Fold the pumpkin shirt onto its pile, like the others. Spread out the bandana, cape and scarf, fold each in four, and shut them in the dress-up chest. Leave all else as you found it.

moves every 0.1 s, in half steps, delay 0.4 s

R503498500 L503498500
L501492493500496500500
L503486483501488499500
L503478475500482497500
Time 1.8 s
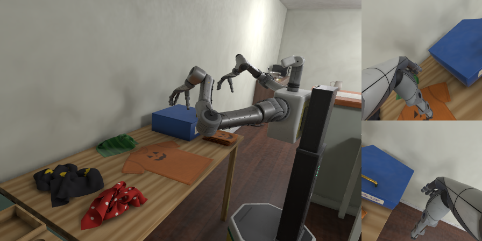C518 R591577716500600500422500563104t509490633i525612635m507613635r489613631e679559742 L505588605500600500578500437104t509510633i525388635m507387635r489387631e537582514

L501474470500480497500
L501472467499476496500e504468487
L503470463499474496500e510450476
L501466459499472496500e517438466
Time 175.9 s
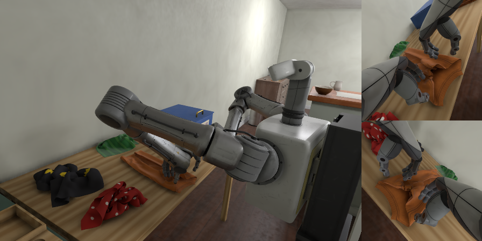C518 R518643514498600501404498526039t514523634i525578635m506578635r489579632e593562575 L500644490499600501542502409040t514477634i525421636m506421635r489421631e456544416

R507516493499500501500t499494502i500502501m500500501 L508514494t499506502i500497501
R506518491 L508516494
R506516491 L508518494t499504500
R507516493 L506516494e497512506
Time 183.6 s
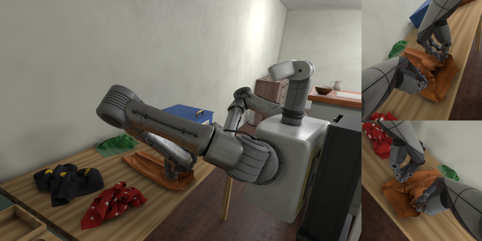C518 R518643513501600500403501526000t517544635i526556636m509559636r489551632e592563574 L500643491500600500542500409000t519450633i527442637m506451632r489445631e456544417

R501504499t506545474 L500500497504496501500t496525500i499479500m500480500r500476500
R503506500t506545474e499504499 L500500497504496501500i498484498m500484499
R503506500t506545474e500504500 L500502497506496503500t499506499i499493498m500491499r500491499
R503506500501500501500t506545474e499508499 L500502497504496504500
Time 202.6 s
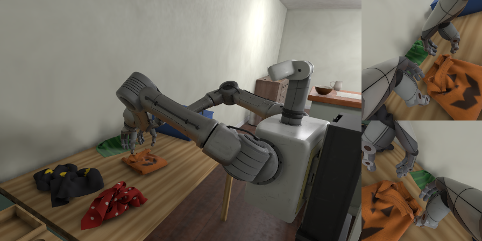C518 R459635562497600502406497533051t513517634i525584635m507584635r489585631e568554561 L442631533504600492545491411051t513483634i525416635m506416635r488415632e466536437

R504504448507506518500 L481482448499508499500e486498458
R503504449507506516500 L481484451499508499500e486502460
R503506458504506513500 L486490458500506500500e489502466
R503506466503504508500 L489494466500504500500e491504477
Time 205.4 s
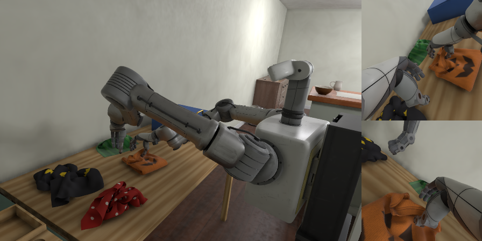C518 R447644553469594515415466540051t513517634i525584635m507584635r489585631e566578561 L433622514503600492534491406051t513483634i525416635m506416635r488415632e461530416

R483498514e482504485
R487498513e483502486
R490496510
R497498506
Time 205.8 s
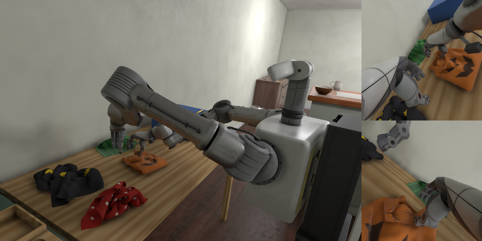C518 R442645557469594515415466540051t513517634i525584635m507584635r489585631e563580558 L433622514503600492534491406051t513483634i525416635m506416635r488415632e461530416

hold
R503498500
hold
R501498501
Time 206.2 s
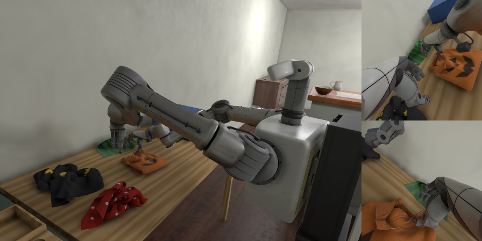C518 R438644559469594515415466540051t513517634i525584635m507584635r489585631e561579556 L433622514503600492534491406051t513483634i525416635m506416635r488415632e461530416

R497498506
R492500511
R487500516
R487500516
hold
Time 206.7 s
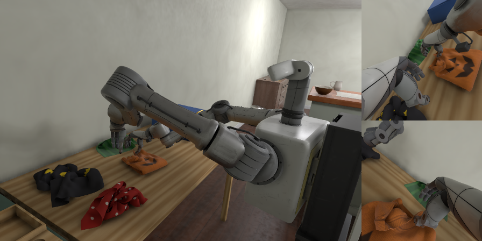C518 R438645560469594515415465540051t513517634i525584635m507584635r489585631e560580556 L433622514503600492534491406051t513483634i525416635m506416635r488415632e461530416

R501496496
R507494484
R510494473
R511494463
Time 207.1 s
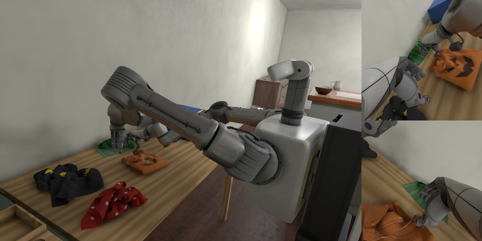C518 R435645563469594515415466540051t513517634i525584635m507584635r489585631e558581554 L433622514503600492534491406051t513483634i525416635m506416635r488415632e461530416

R510494459
R504494462e491494492
R498496465
R494496463
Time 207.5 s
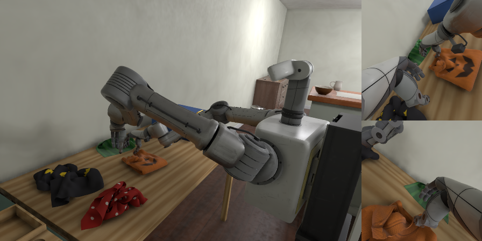C518 R436644559469594515415465540051t513517634i525584635m507584635r489585631e559580554 L433622514503600492534491406051t513483634i525416635m506416635r488415632e461530416

R491498463
R493496470
R494496477
R490498490
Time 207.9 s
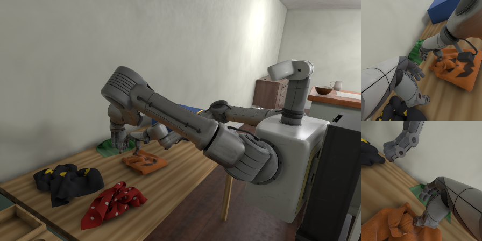C518 R436644551469594515415465540051t513517634i525584635m507584635r489585631e558579554 L433622514503600492534491406051t513483634i525416635m506416635r488415632e461530416

R486498503
R479500513
R472500517
R472502520e474508469
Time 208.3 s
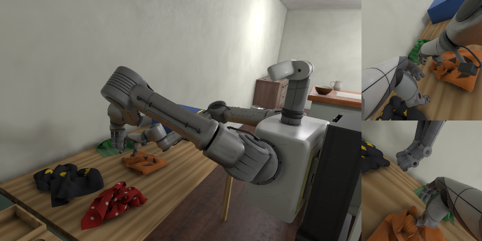C518 R434644545469594515415465540051t513517634i525584635m507584635r489585631e555580551 L433622514503600492534491406051t513483634i525416635m506416635r488415632e461530416

R475500517
R479498518
R482500518
R485502521
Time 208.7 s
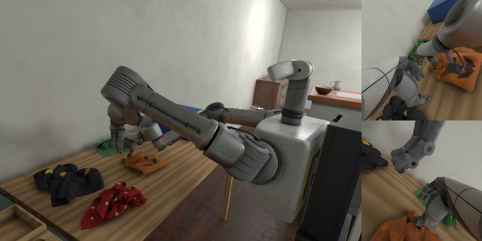C518 R429644548469594514415466540051t513517634i525584635m507584635r489585631e552581547 L433622514503600492534491406051t513483634i525416635m506416635r488415632e461530416

R486502520
R490500516
R494498511
hold
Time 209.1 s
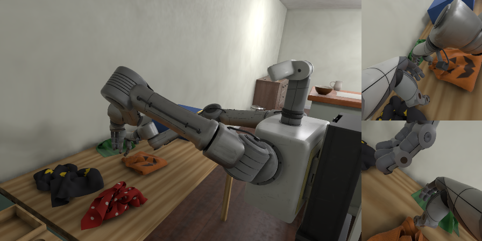C518 R423645552469594514415466540051t513517634i525584635m507584635r489585631e548582542 L433622514503600492534491406051t513483634i525416635m506416635r488415632e461530416

hold
hold
hold
hold
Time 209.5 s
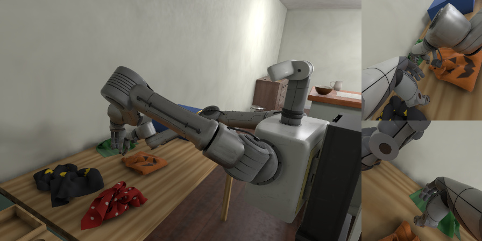C518 R421646556469594515415466540051t513517634i525584635m507584635r489585631e545584539 L433622514503600492534491406051t513483634i525416635m506416635r488415632e461530416

R506498500
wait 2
R506498500
hold
R506496500
R511488506499500499500
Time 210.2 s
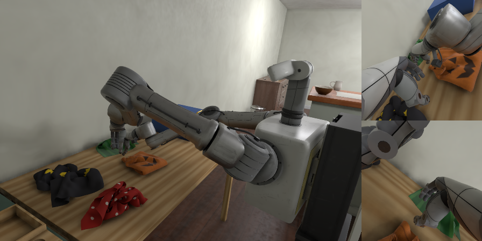C518 R421646556469594515415465540051t513517634i525584635m507584635r489585631e545584539 L433622514503600492534491406051t513483634i525416635m506416635r488415632e461530416

R520476514497500497500 L504498499
R528464522499500496500 L507498499
R534456525497500494500e517452528
R541452527496500493500e520440531 L507496499
R547452529496500493500e528442534 L507496496
R550458527497500492500 L508498497
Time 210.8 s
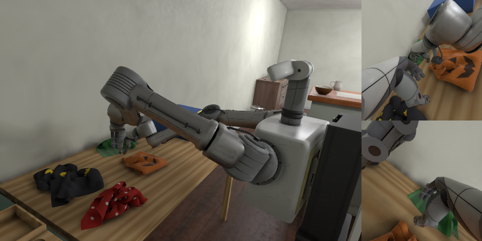C518 R422643557470594514415467540051t513517634i525584635m507584635r489585631e547582541 L433622514503600492534491406051t513483634i525416635m506416635r488415632e461530416

R552468524496498490500
R552476521496496487500 L508498500500498500500
R555478518494494486500 L510500499
R558480515493492484500 L510500499500496500500
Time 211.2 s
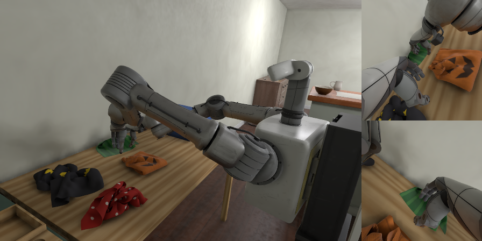C518 R430635563473596512414471541051t513517634i525584635m507584635r489585631e552570549 L434622513503600492534491406051t513483634i525416635m506416635r488415632e461530416

R561480512493492484500 L508500500500496500500
R567482510496492484500 L510498501500496500500
R569484507496492484500e531452514 L510500501500496500500
R571486502494494486500e533454513 L510500501
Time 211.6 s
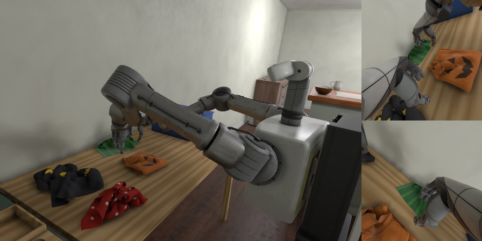C518 R441629567481598509411479540051t513517634i525584635m507584635r489585631e560560556 L435622513503600492535491407051t513483634i525416635m506416635r488415632e461529416

R574488500493494484500 L510500501500496500500
R576492497494492483500 L511500503
R578490495496492484500 L513500504500496500500
R575494493494492486500 L511500503
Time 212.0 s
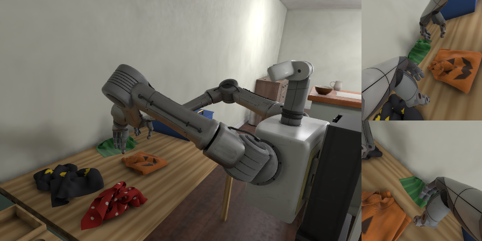C518 R454626570490599504407489535051t513517634i525584635m507584635r489585631e568550561 L437622514504600492537491408051t513483634i525416635m506416635r488415632e462529416

R568494491494494486500 L510500504501496501500
R557496491497496489500 L508500503
R542498491497496492500e517486503 L507500501500498500500
R525500494
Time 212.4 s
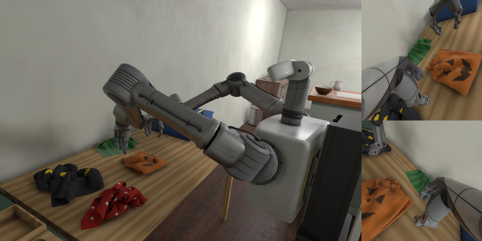C518 R470624569500600501405500530051t513517634i525584635m507584635r489585631e578542564 L438623514504600492540491409051t513483634i525416635m506416635r488415632e462528417

hold
L501500499
hold
hold
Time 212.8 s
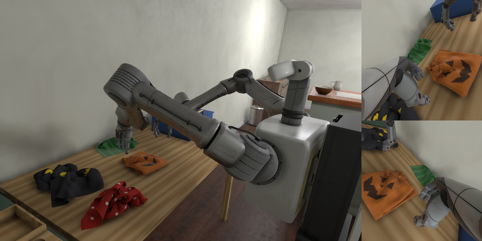C518 R482624568507600498404507527051t513517634i525584635m507584635r489585631e586538567 L440623515504600492542491409051t513483634i525416635m506416635r488415632e462528418

hold
R501498499
R500498497
hold
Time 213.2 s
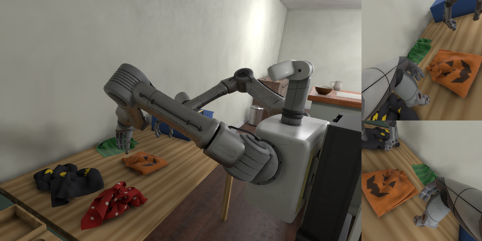C518 R483624568508600497404509526051t513517634i525584635m507584635r489585631e586537567 L440623515504600492542491409051t513483634i525416635m506416635r488415632e462529418

R501498499
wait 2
R503498500 L510500510503498503500
R504496501 L518502521507496504500
R506494503 L524508532511496506500
R507494504 L527514538513494507500
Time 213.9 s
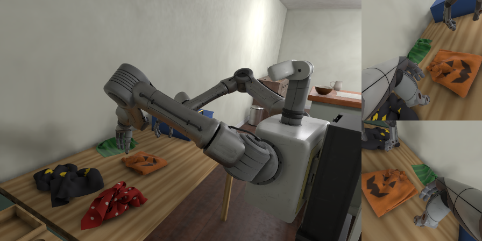C518 R483624568508600497404509526051t513517634i525584635m507584635r489585631e586537567 L440623515504600492542491409051t513483634i525416635m506416635r488415632e462529418

R507494504 L528520542517492508500
R509492506 L528524542518492510500
R509492508501500499500 L523530537518492510500
R510492507 L520534531518492510500
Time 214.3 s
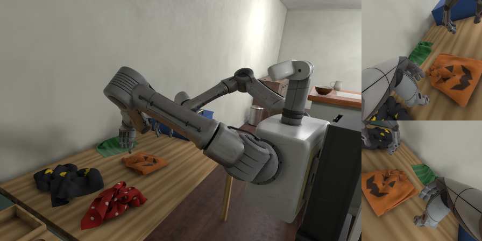C518 R483623568508600497404508526051t513517634i525584635m507584635r489585631e587537567 L443625521501600497544497410051t513483634i525416635m506416635r488415632e462531420

R510492507 L514536523521492510500e483584506
R510490507 L510538516521492510500e484584499
R511490508 L506540508520492511500e487584496
R510492507 L503542506517494511500e492582497
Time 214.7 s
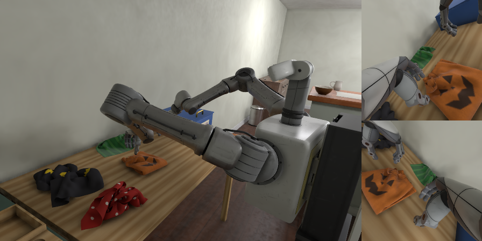C518 R484622570509600498404509526051t513517634i525584635m507584635r489585631e588536567 L448630530493599509549511414051t513483634i525416635m506416635r488415632e458543422

R509494506 L500538503516494510500e494574497
R507494504 L497530500513496507500e496556499
L499516499e499530501
Le499518504
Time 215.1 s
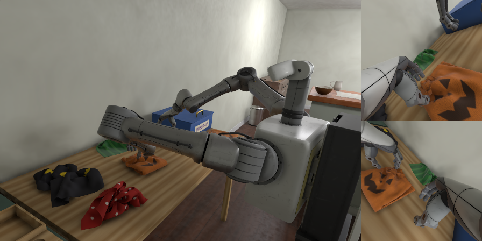C518 R486620572509600498404509526051t513517634i525584635m507584635r489585631e590535568 L449638534485596522553527419051t513483634i525416635m506416635r488415632e455559422

R501498499
hold
hold
hold
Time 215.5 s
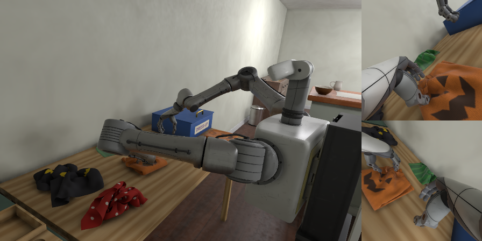C518 R487620573509600498404509526051t513517634i525584635m507584635r489585631e591535568 L449643535480594528553534423051t513483634i525416635m506416635r488415632e454570421

hold
L499498499
hold
L501498499
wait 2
L499502501
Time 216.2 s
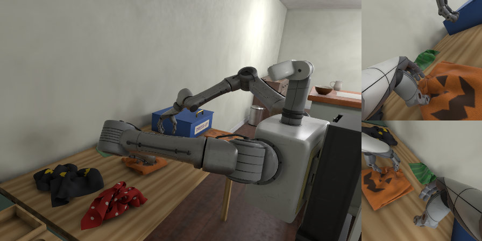C518 R487620573509600498404509526051t513517634i525584635m507584635r489585631e591535568 L449643535481594528553534423051t513483634i525416635m506416635r488415632e454570420

L497506506
L494508509500498500500
L492508511
L489504514
L485498516
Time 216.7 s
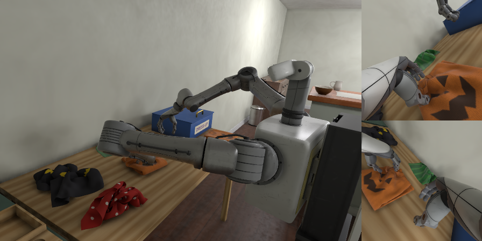C518 R487620573509600498404509526051t513517634i525584635m507584635r489585631e591535568 L448644535481594528553534423051t513483634i525416635m506416635r488415632e454571421

L483496517
L483498517
L483498517e507502521
L483496517
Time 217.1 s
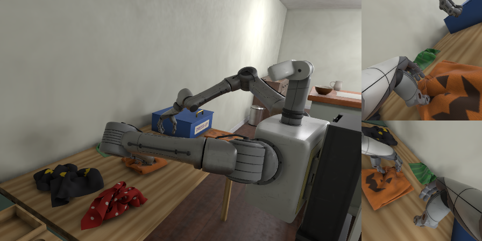C518 R487620573509600498404509526051t513517634i525584635m507584635r489585631e591535568 L446646538481594528554534423051t513483634i525416635m506416635r488415632e455573423

L483494517
L483496517
L483498517
L485498518
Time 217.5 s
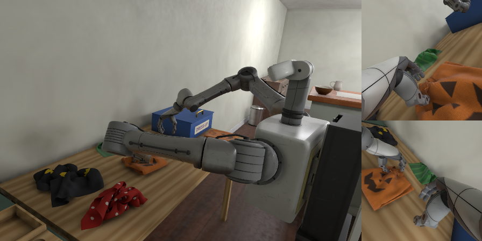C518 R487620573509600498404509526051t513517634i525584635m507584635r489585631e591535568 L442645542480594528554534423051t513483634i525416635m506416635r488415632e456573426

L485498518
L485496518
L483498517
L485498518e511508525
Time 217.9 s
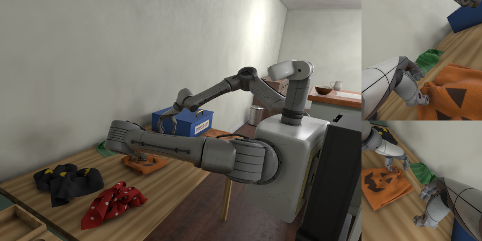C518 R487620573509600498404509526051t513517634i525584635m507584635r489585631e591535568 L438645546480594528554534423051t513483634i525416635m506416635r488415632e457573429

L485500516e511506525
L486498514
L489498511
L493498507
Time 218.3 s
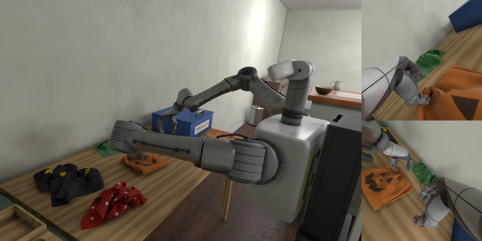C518 R487620573509600498404509526051t513517634i525584635m507584635r489585631e591535568 L435645551481594528554534423051t513483634i525416635m506416635r488415632e458574433

L497498503
hold
L501498499
hold
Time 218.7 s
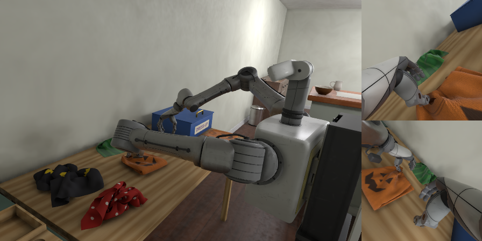C518 R487620573509600498404509526051t513517634i525584635m507584635r489585631e591535568 L431645554481594528554534423051t513483634i525416635m506416635r488415632e460575437

hold
L492500503
L480502509
L473504513
L472500511
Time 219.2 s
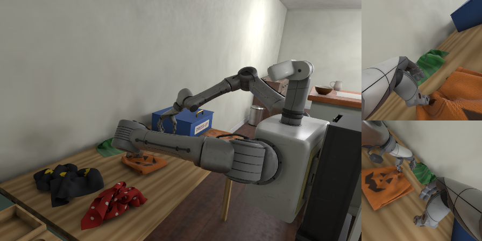C518 R487620573509600498404509526051t513517634i525584635m507584635r489585631e591535568 L431646555480594528554534423051t513483634i525416635m506416635r488415632e460575437

L476484507497504497500
L480464503493506496500
Re492506500 L483448497491508494500e516430530
L487446493490508493500
